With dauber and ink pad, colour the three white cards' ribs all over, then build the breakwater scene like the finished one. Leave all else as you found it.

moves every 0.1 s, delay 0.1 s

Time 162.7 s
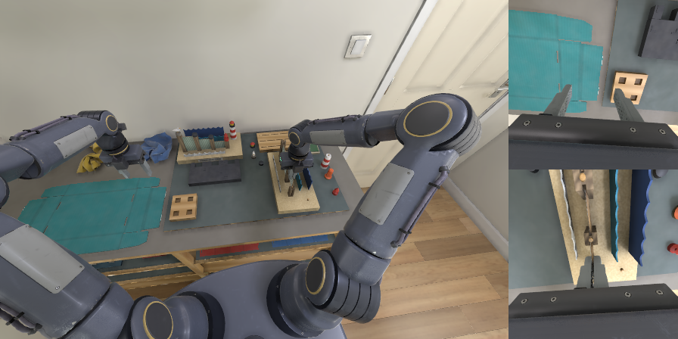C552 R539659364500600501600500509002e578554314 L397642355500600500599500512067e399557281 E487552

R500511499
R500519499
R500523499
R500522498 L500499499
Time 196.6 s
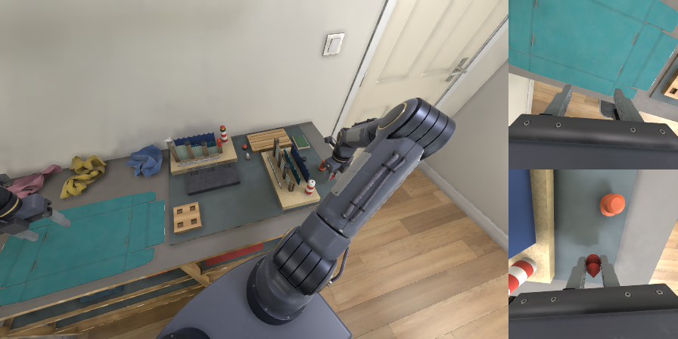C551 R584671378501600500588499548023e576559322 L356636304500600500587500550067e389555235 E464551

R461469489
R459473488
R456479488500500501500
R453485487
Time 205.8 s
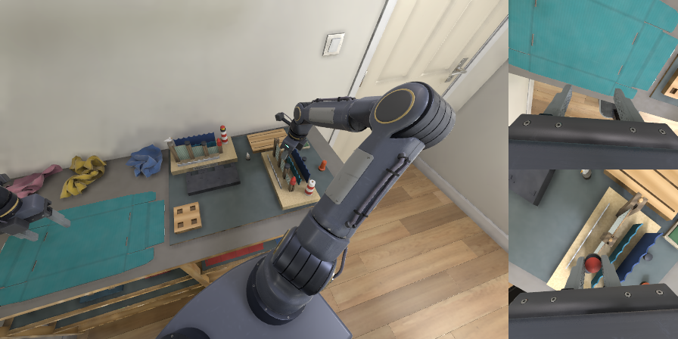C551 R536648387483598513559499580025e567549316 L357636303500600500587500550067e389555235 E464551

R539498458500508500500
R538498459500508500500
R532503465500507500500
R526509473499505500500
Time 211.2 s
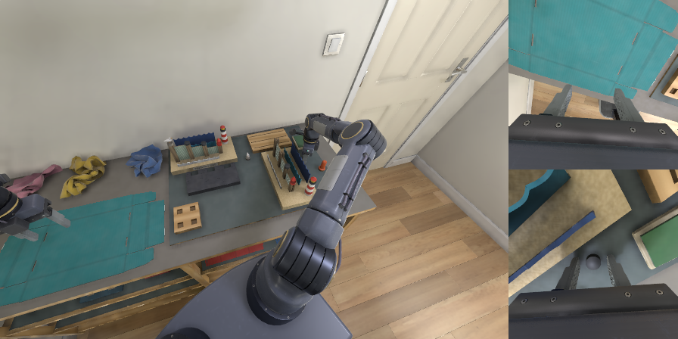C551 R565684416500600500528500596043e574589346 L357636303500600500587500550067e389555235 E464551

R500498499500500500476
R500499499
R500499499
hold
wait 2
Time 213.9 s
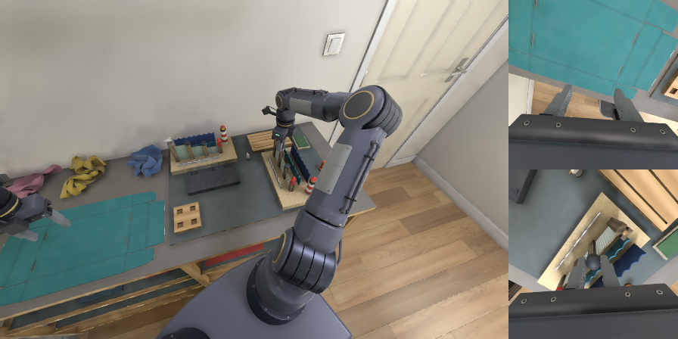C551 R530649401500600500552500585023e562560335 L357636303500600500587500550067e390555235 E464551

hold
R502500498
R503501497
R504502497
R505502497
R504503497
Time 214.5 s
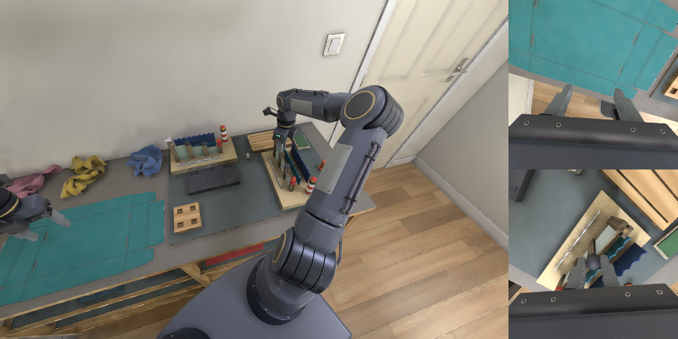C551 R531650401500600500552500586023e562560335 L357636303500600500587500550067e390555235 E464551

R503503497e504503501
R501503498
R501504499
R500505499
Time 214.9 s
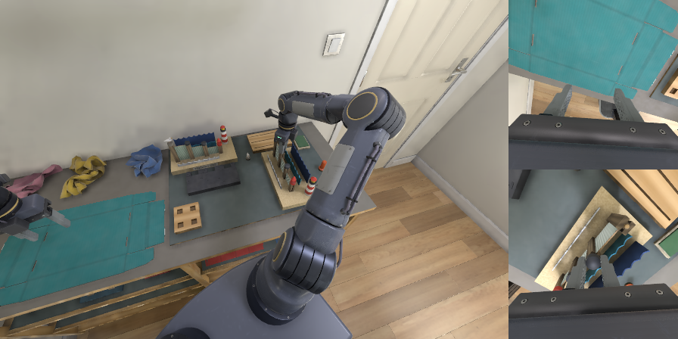C551 R533652400500600500552500586023e563561335 L357636303500600500587500550067e390555235 E464551

R500504499
R500502499
hold
hold
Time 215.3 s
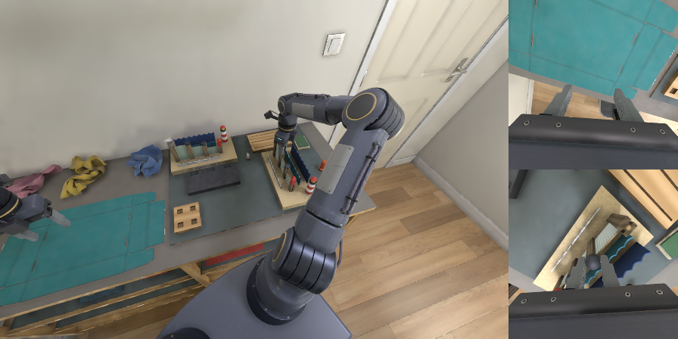C551 R533654400500600500552500586023e563562336 L357636303500600500587500550067e390555235 E464551

R500500499500500500513
hold
hold
hold
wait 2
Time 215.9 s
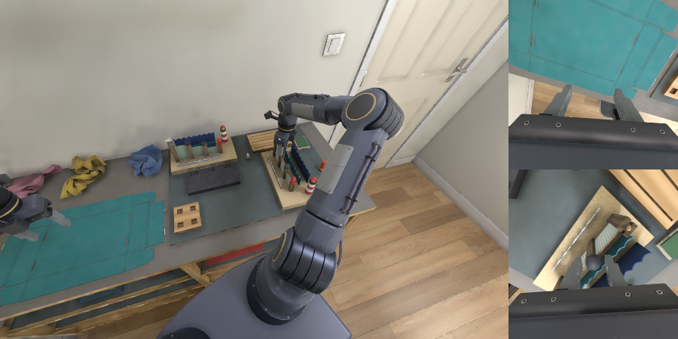C551 R532654400500600500552500586036e563562336 L357636303500600500587500550067e390555235 E464551

R501494498
R501484499
R497478500500502500508
R491478503500505500500
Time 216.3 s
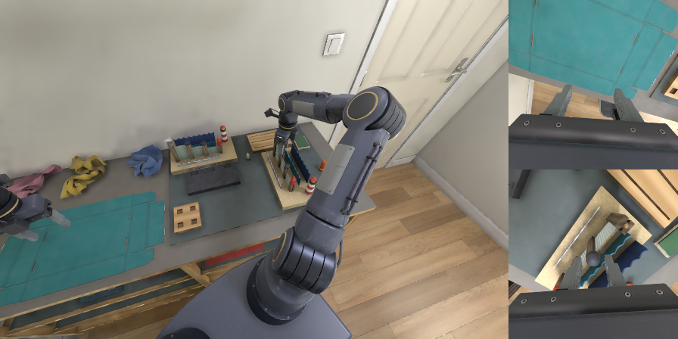C551 R533650400500600500552500585036e563561335 L357636303500600500587500550067e390555235 E464551

R482488507500512500500
R471503512500519500500
R463517516500524500500
R460526517500525500500
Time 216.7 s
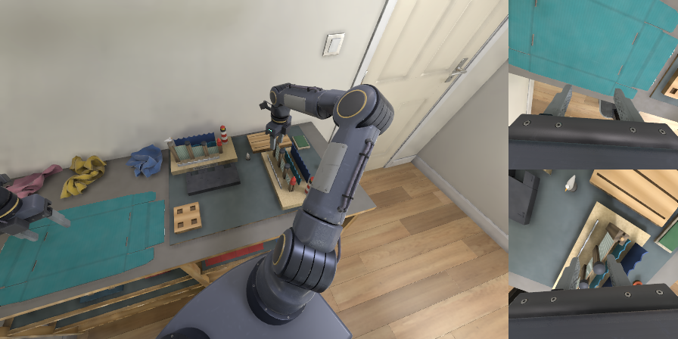C551 R521649405500600500572500569044e556563340 L357636303500600500587500550067e390555235 E464551

R461531516501526500500
R461533517501526500500e472528528
R461533517501526500500e471531526
R462533516500525500500
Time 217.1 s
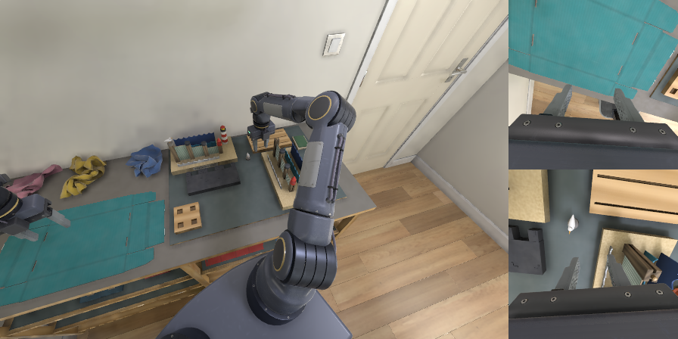C551 R507661412500600500591500542044e548570349 L357636303500600500587500550067e390555235 E464551

R468527513500521500500
R477520509501516500500
R487511505501509500500
R494504502
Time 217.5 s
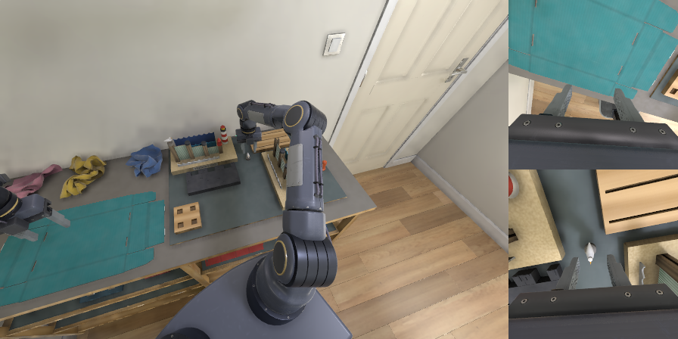C551 R495672417501600500599499516044e536581357 L357636303500600500587500550067e390555235 E464551

hold
R501499499
hold
hold
R500505499
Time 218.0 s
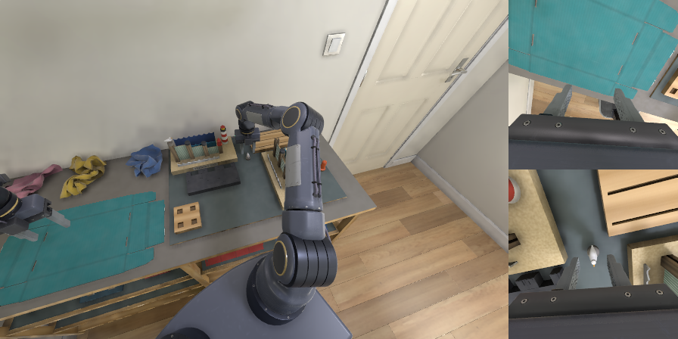C551 R494672417500600500599500515044e534583357 L357636303500600500587500550067e390555235 E464551

R500513499500501500500
R501519499
R501520499
R500519498
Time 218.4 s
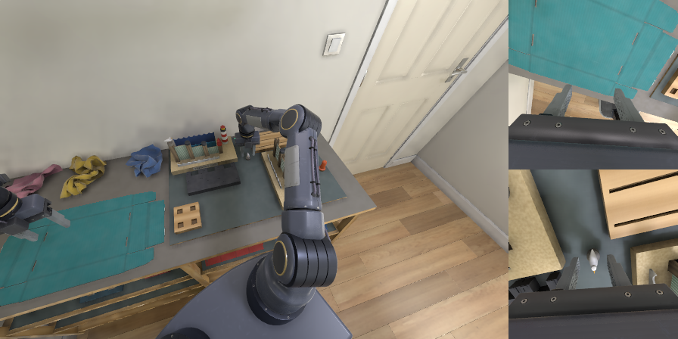C551 R494678417500600500599500514044e534585358 L357636303500600500587500550067e390555235 E464551

R500515498
R500508499
hold
hold
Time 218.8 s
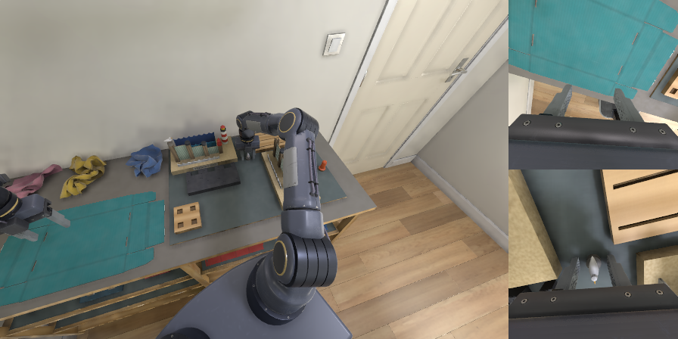C551 R494684417500600500599500514044e533589359 L357636303500600500587500550067e390555235 E464551

R501499499500500500476
hold
hold
hold
hold
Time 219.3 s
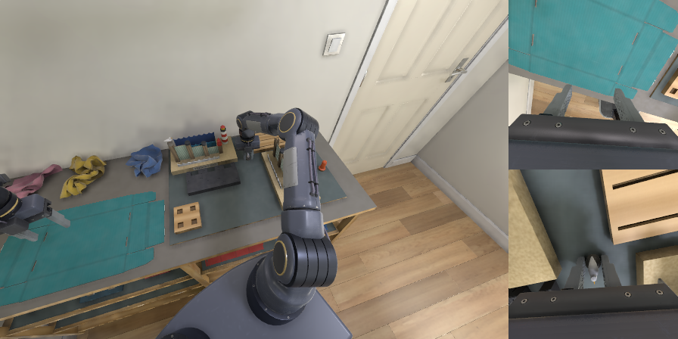C551 R494684417500600500599500514024e533589360 L357636303500600500587500550067e390555235 E464551

R500499499500500501494
R500497499
R501489499
R503479499501499500500
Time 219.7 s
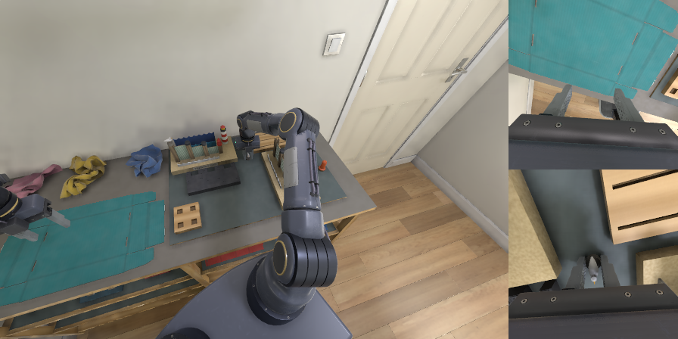C551 R494683417500600500599500514023e533589359 L357636303500600500587500550067e390555235 E464551

R512466499
R521458500500498500500
R530454501500497500500e520478489
R533456501500496500500e521480488
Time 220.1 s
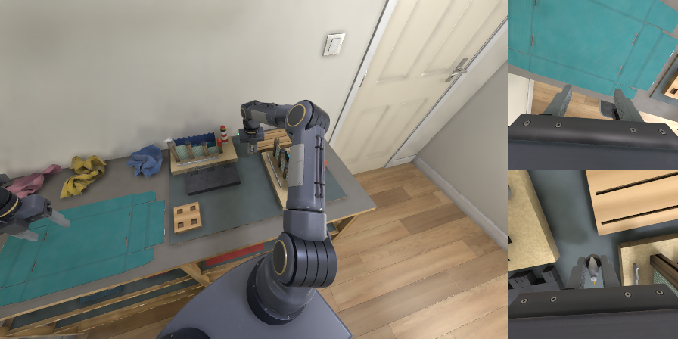C551 R500669417500600501599500516023e537581356 L357636303500600500587500550067e390555235 E464551

R536458501500497500500e519482488
R535458501499497500500e517484488
R535459502500497500500e515486488
R536462502500496499500e514488489
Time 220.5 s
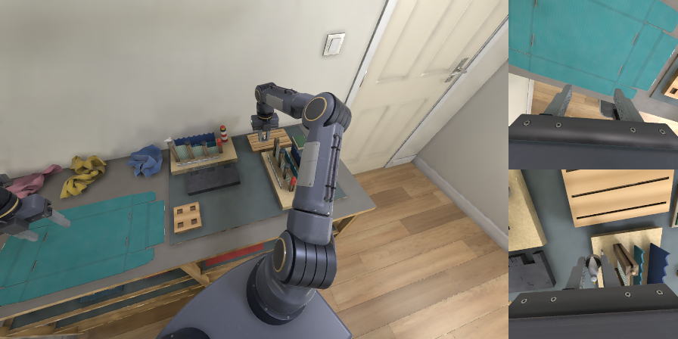C551 R516649419499600500598501521023e548571349 L357636303500600500587500550067e390555235 E464551

R532475501500497499500
R525488500500498500500
R514504500
R507511500500499500500
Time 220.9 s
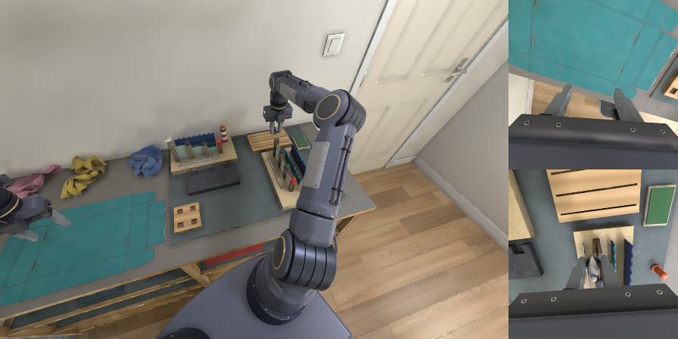C551 R526643419500600500597500525023e551568346 L357636303500600500587500550067e390555235 E464551

R502510499
R501504498
hold
hold
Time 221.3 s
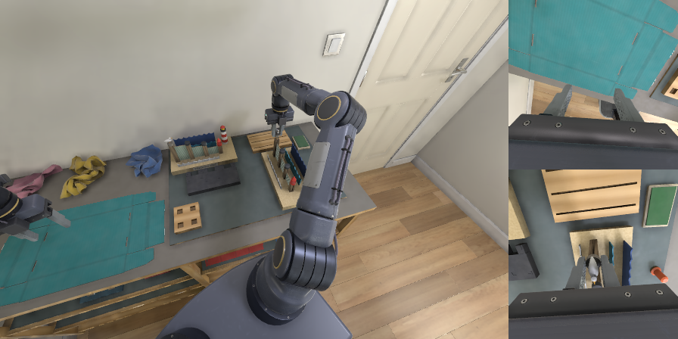C551 R527646419500600500597500525023e552569347 L357636303500600500587500550067e390555235 E464551

hold
R500500498
R501501496
R502502495
R502502495
R501503496
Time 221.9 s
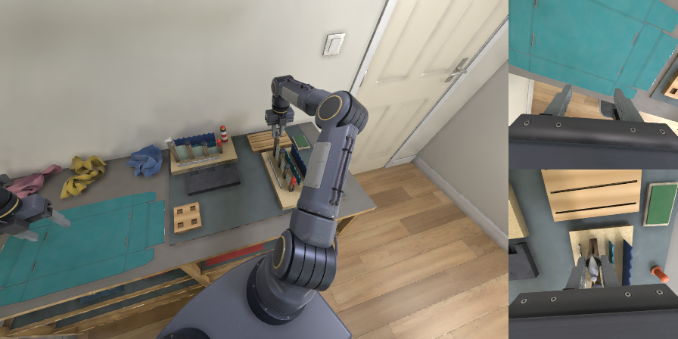C551 R527647418500600500597500525023e553569346 L357636303500600500587500550067e390555235 E464551

R500503497
R500503498
R500503498
R500504499
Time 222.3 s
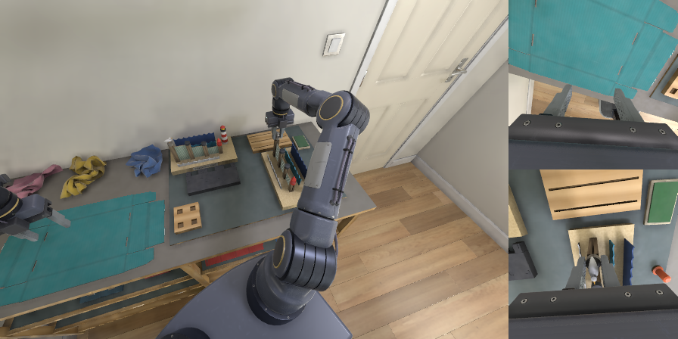C551 R528649417500600500597500525023e553569346 L357636303500600500587500550067e390555235 E464551

R500503499
R500501499
hold
hold
R500500499500500500513
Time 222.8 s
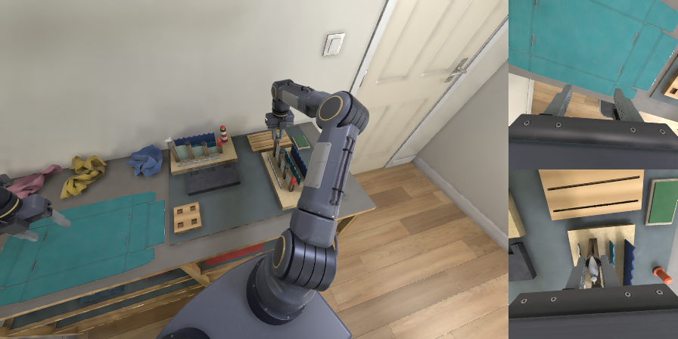C551 R528650417500600500597500525023e553569346 L357636303500600500587500550067e390555235 E464551

hold
hold
hold
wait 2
R500494498
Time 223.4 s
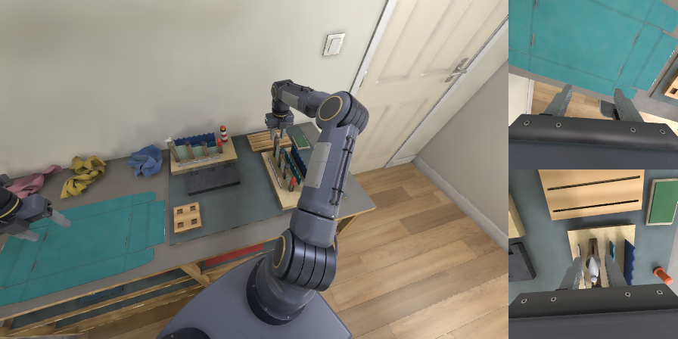C551 R528650417500600500597500525036e553569346 L357636303500600500587500550067e390555235 E464551

R500484498
R501472498
R504464498
R514465493500500500524
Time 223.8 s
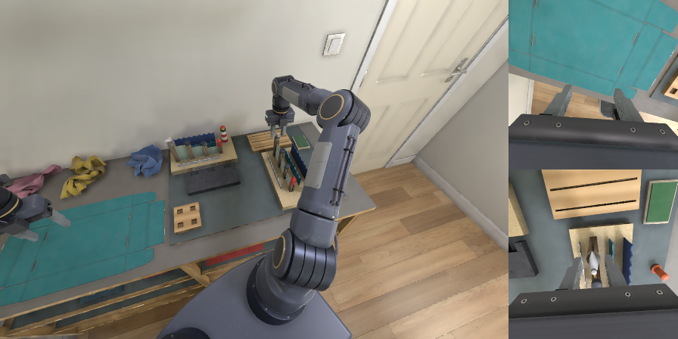C551 R528645417500600500597500525036e553567345 L357636303500600500587500550067e390555235 E464551

R528470486
R540479480
R546485478
R541489480
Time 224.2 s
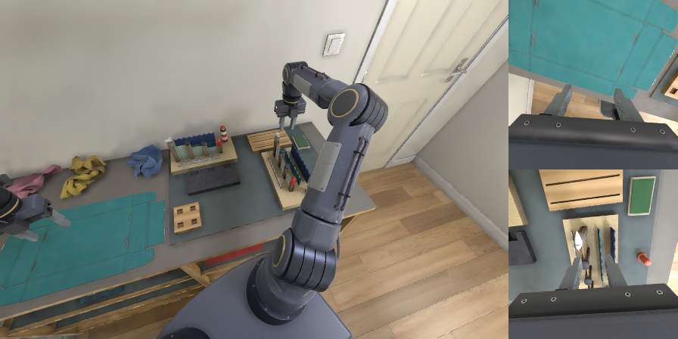C551 R538633412500600500597500525037e557560337 L357636303500600500587500550067e390555235 E464551

R530492484
R517495490e508497491
R508497495
hold
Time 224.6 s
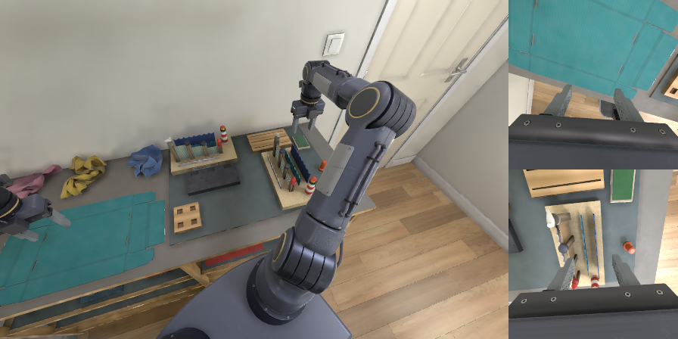C551 R551629406500600500597500525060e562555330 L357636303500600500587500550067e389555235 E464551

hold
hold
hold
hold
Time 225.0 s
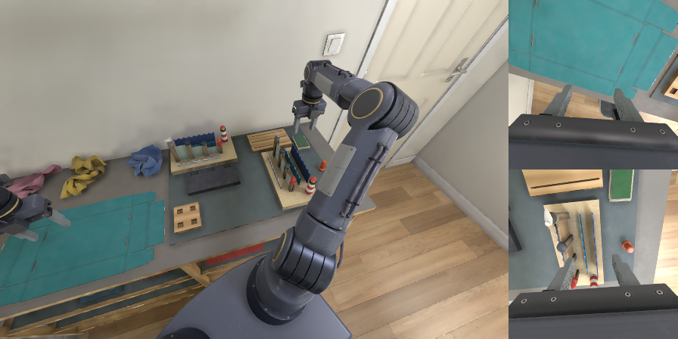C551 R552629406500600500597500525060e563555330 L357636303500600500587500550067e390555235 E464551

hold
hold
hold
hold
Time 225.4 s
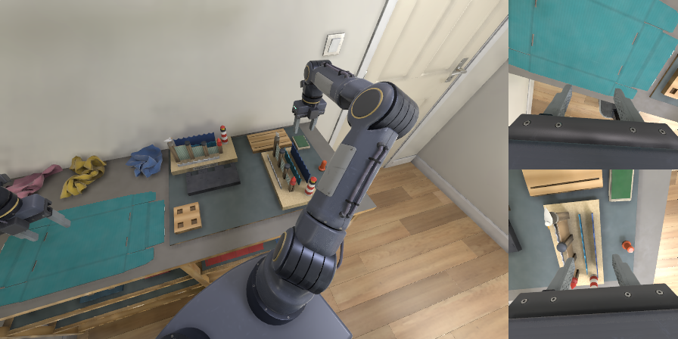C551 R552629406500600500597500525060e563555330 L357636303500600500587500550067e390555235 E464551

done
